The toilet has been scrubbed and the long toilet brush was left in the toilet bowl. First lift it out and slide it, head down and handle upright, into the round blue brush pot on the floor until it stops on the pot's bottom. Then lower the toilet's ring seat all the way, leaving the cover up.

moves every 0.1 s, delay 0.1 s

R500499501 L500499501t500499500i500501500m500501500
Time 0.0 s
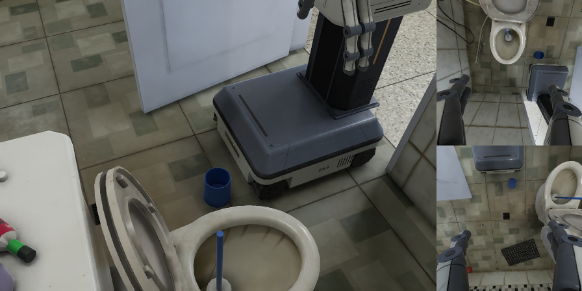C550 R455610468500600500538500408126t500425646i512574647m488574647e471557486 L545591381499600499462501592126t500575645i512426647m488426647e553542403

L497506499500499500500t500491500i500509500m500509500
L492516496499498500500t500488500i500512500m500512500
L486529493499496500500t500489500i500511500m500511500
L480540491498494501500t500491500i500511500m500511500
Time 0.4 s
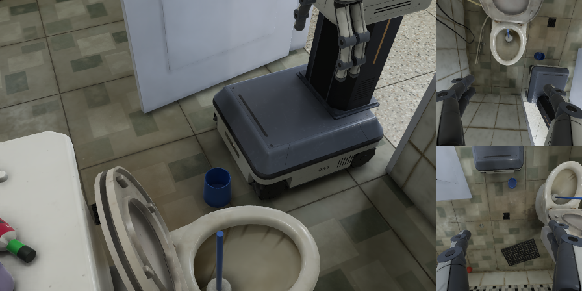C550 R455610468500600500538500408126t500425646i512574647m488574647e471557486 L543596380499600498460501592113t500566646i512436647m488436647e551544403

L478547489498493501500t500493500i500511500m500511500
L477548488498493501500t500494500i500511500m500511500
L477547488498493501500t500494500i500511500m500511500
L477547489498493501500t500494500i500511500m500511500
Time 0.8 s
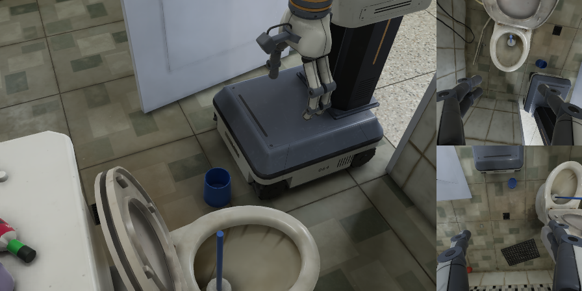C550 R455610468500600500538500408126t500425646i512574647m488574647e471557486 L533617374499600497451502587092t500557646i512448647m488448647e544560400

L477547489498494501500t500493500i500511500m500511500
L478547488497494501500t500492500i500512500m500512500
L478547488497493501500t500491500i500512500m500512500
L478547489498493501500t500491500i500511500m500511500
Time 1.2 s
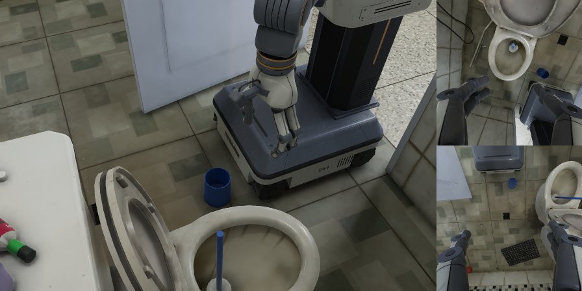C550 R455610468500600500538500408126t500425646i512574647m488574647e471557486 L523638369498600494442504582071t500549646i512461647m488461647e536578396

L477548489498493501500t500491500i500505500m500505500
L477548489498493501500t500491500i500504500m500504500
L478548489497493501500t500489500
L479548490497494501500t500497499i500505499m500505499
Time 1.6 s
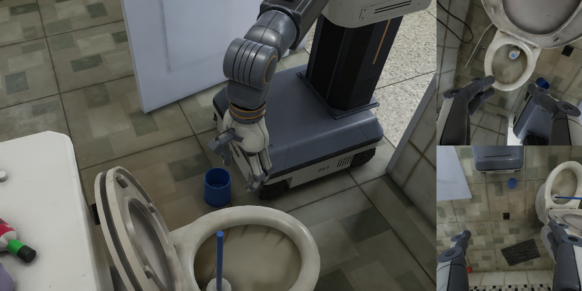C550 R455610468500600500538500408126t500425646i512574647m488574647e471557486 L513659364498600492434505575052t500538646i512469647m488469647e527595392

L481549491498494501500t500489498i500510498m500510498
L483550491498493501500t500497499i500502499m500502499
L487546493498495501500i500497500m500497500
L492539496t500501501
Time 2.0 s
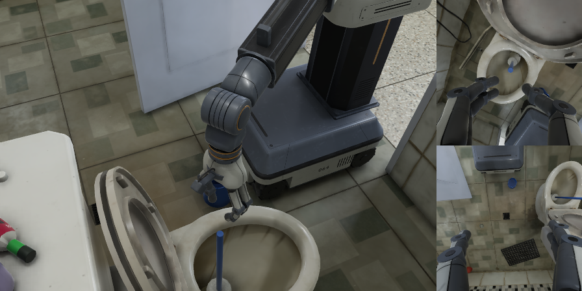C550 R455610468500600500538500408126t500425646i512574647m488574647e471557486 L505681359498599489427507568038t500530645i512475646m488475646e519614388

R501498501 L496529499499499501500
L499521500
L500511501
L501504501500500500500
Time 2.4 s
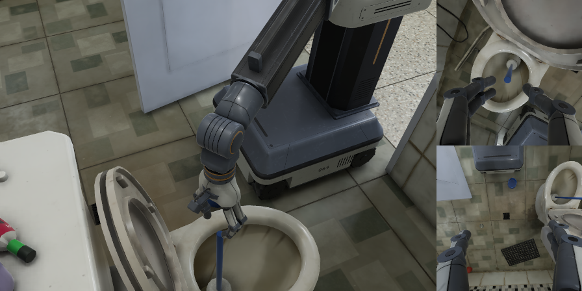C550 R455610468500600500538500408126t500425646i512574647m488574647e471557486 L503694358498599488426507567044t500531646i512470646m488470646e517626387

hold
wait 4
L501496501
hold
hold
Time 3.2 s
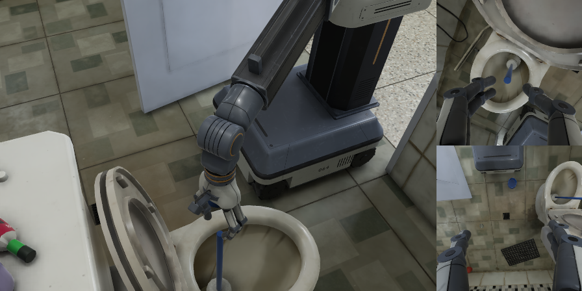C550 R455610468500600500538500408126t500425646i512574647m488574647e471557486 L503694358498599488426507567044t500531646i512470646m488470646e517627387

L500498501
hold
L500499501t500495500i500503501m500503501
L501507499i500504501m500504501
L502517498t500494499i500504500m500504500
L502530498t500494500i500506500m500506500
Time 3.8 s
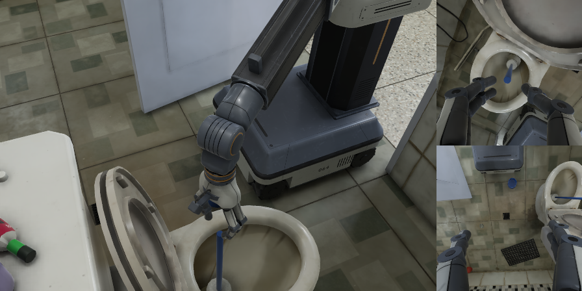C550 R455610468500600500538500408126t500425646i512574647m488574647e471557486 L503695358498599488426507567039t500528646i512472647m488472647e517628387

L501538500t500495500i500506500m500506500
L500533500t500496500
L500522500t500495500i500505500m500505500
L501510501t500495500i500506500m500506500
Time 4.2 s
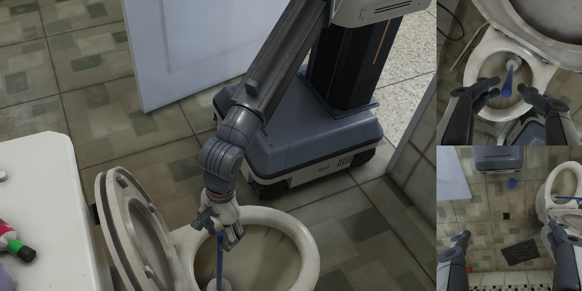C550 R455610468500600500538500408126t500425646i512574647m488574647e471557486 L503709357498599488426507567027t500522645i512478647m488478647e517640386

Lt500495500i500506500m500506500
Lt500495500i500506500m500506500
Lt500495500i500506500m500506500
Lt500495500i500506500m500506500
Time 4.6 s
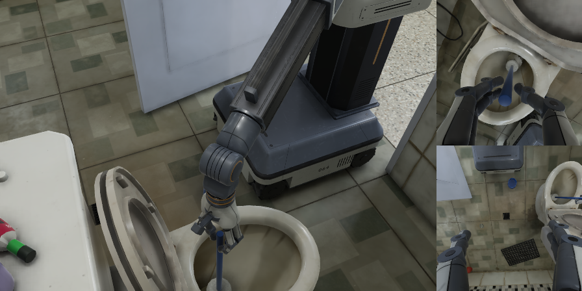C550 R455610468500600500538500408126t500425646i512574647m488574647e471557486 L504712358498599488426507567015t500516645i512484647m488484647e517643386

Lt500495500i500506500m500506500
Lt500499500i500503500m500506500
Lt500495498i500504498m500504498
Lt500486493i500511495m500510495
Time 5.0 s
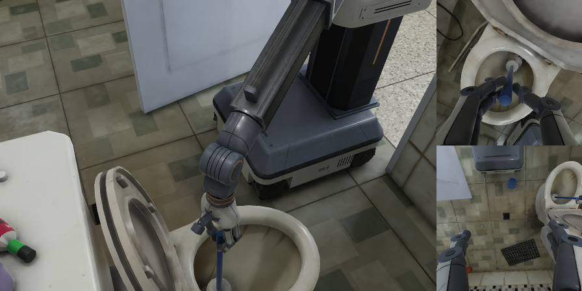C550 R455610468500600500538500408126t500425646i512574647m488574647e471557486 L504712358498599488426507567007t500513646i512488648m488489648e517643386

Lt500477488i500517492m500516492
Lt500476487i500518491m500517491
Li500519491m500517492
L500496501
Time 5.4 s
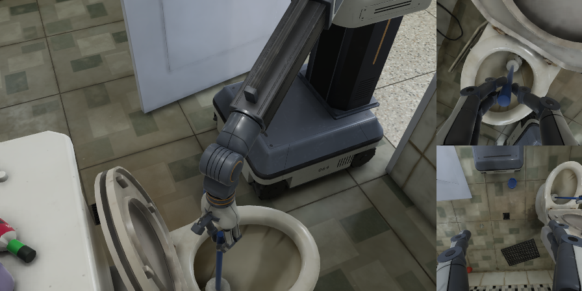C550 R455610468500600500538500408126t500425646i512574647m488574647e471557486 L504712358498599488426507567003t500510645i512489646m488491646e517643386

L501485501
L501471501
L503456501
L505446502
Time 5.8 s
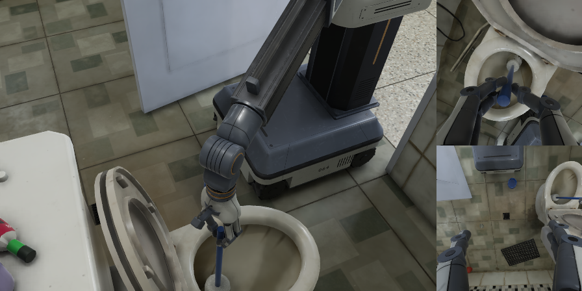C550 R455610468500600500538500408126t500425646i512574647m488574647e471557486 L504705358498599488426507567003t500510645i512489646m488491646e517638386

L508441503
L510442505
L511443509
L510444514
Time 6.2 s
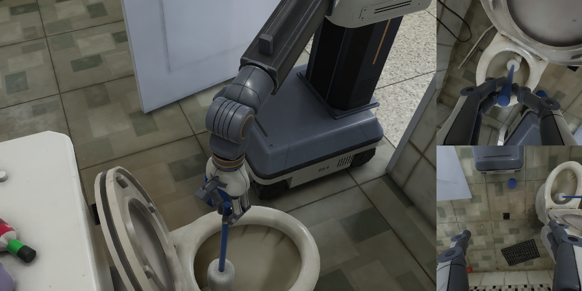C550 R455610468500600500538500408126t500425646i512574647m488574647e471557486 L507681359498599488426507567003t500510645i512489646m488491646e520618388

L509446520
L507449527500500500500
L504454534
L501461541
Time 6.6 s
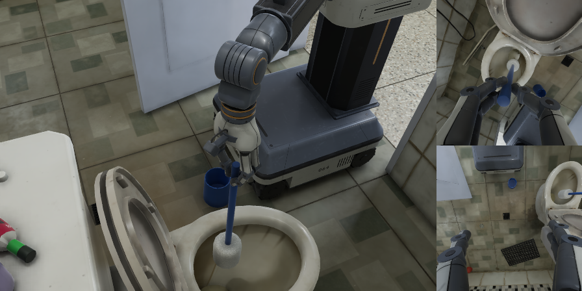C550 R455610468500600500538500408126t500425646i512574647m488574647e471557486 L511659369497599487426507567003t500510645i512489646m488491646e525599396

L497471547500497500500
L492480552501494500500
L489489555502492499500
L487495555502492499500
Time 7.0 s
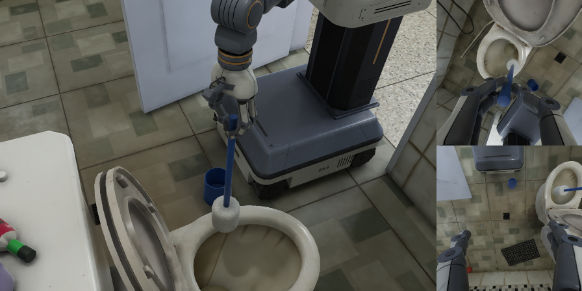C550 R455610468500600500538500408126t500425646i512574647m488574647e471557486 L509648389498599488422506563003t500510645i512489646m488491646e525589415

L487501555501492499500
L487506555501492499500
L488513554502491499500
L488519551502491500500
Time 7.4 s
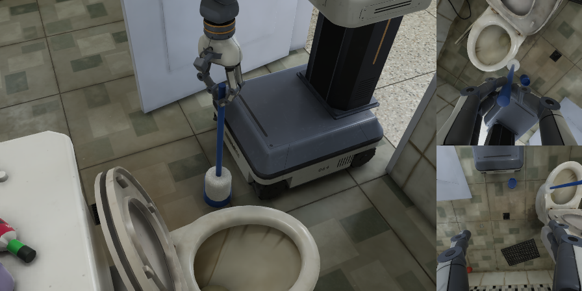C550 R455610468500600500538500408126t500425646i512574647m488574647e471557486 L503650413501599489415507553003t500510645i512489646m488491646e521590435

L489525549501492500500
L490529547501493499500
L491531545501492499500
L491533544501492500500
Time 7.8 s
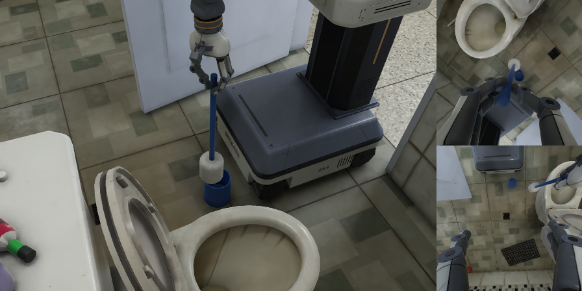C550 R455610468500600500538500408126t500425646i512574647m488574647e471557486 L499662433504600491410507542003t500510645i512489646m488491646e518598452

L493534544501492500500
L494535543501492500500
L495535542501492500500
L497536542501492500500
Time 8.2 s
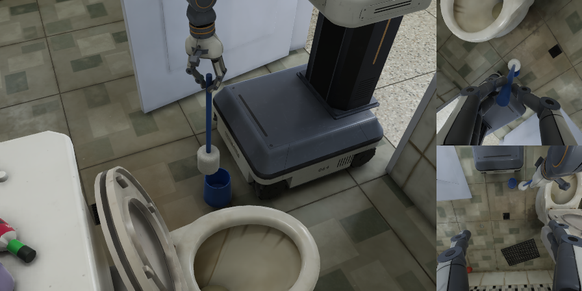C550 R455610468500600500538500408126t500425646i512574647m488574647e471557486 L496678452506600492405508531003t500510645i512489646m488491646e515610466

L501538541501493500500
L505539538501494500500
L510542532
L513544525501499501500i500520490
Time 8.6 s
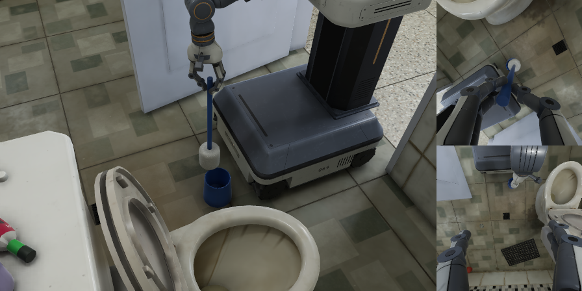C550 R455610468500600500538500408126t500425646i512574647m488574647e471557486 L496695469507600494403508522003t500510644i512489646m488491646e514623478

L511542515
L508536506500500501500
L505526502
L504517501
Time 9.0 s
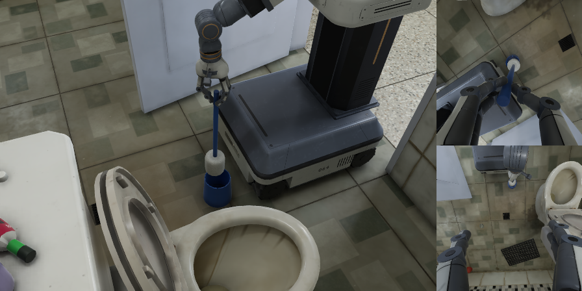C550 R455610468500600500538500408126t500425646i512574647m488574647e471557486 L501713474506600494403507521003t500510645i512490646m488491646e518637483

L503508501
hold
L500498500
hold
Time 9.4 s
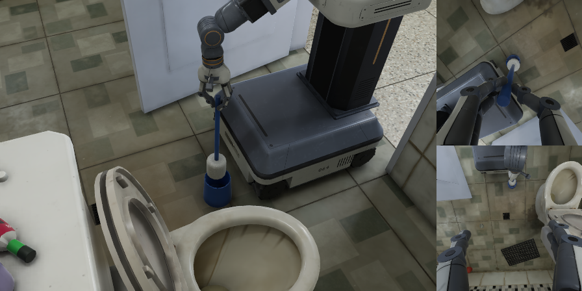C550 R455610468500600500538500408126t500425646i512574647m488574647e471557486 L502717474506600494403507521003t500510645i512490646m488491646e518642483

hold
hold
hold
L500499500
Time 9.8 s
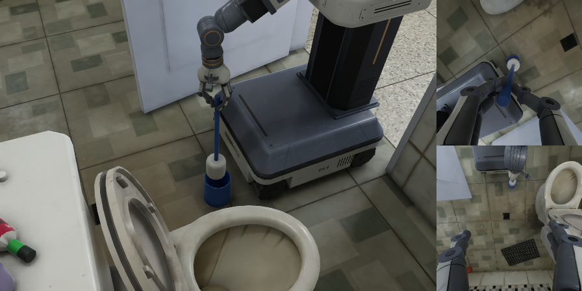C550 R455610468500600500538500408126t500425646i512574647m488574647e471557486 L501716474506600494403507521003t500510645i512490646m488491646e518642483

hold
hold
hold
L503499500
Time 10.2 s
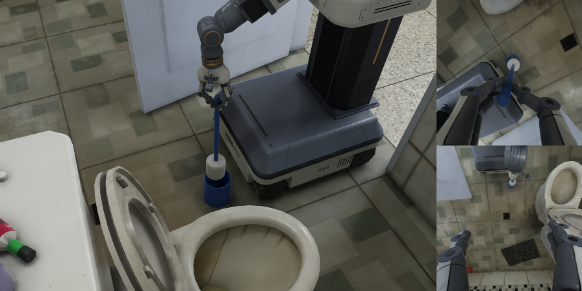C550 R455610468500600500538500408126t500425646i512574647m488574647e471557486 L501717474506600494403507521003t500510645i512490646m488491646e518642483

L505499500
L504498500
L503498500
hold
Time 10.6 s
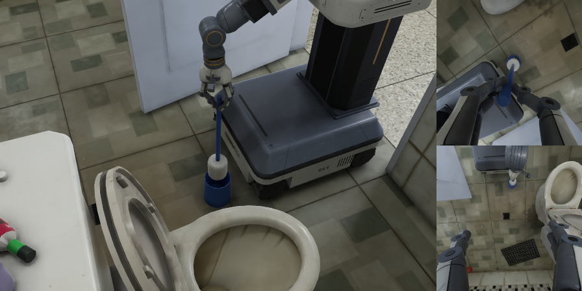C550 R455610468500600500538500408126t500425646i512574647m488574647e471557486 L503717474506600494403507521003t500510645i512490646m488491646e519642483

hold
hold
R501501501 L500500500
R501505501e500506500 L500505500e500507500
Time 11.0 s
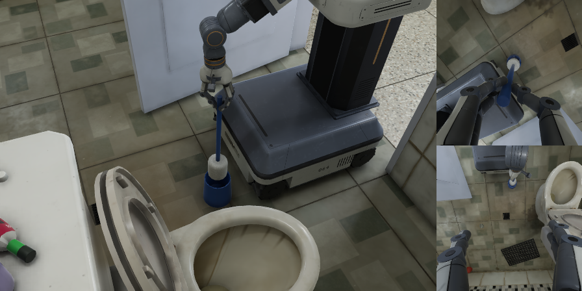C550 R455610468500600500538500408126t500425646i512574647m488574647e471557486 L503717474506600494403507521003t500510645i512490646m488491646e520641483

R501511500e500513500 L501512500e500513500
R500518500e500519500 L501518500e500519500
R500523500e500524500 L500522500e500523500
R500527501e500528501 L500526501e499527500
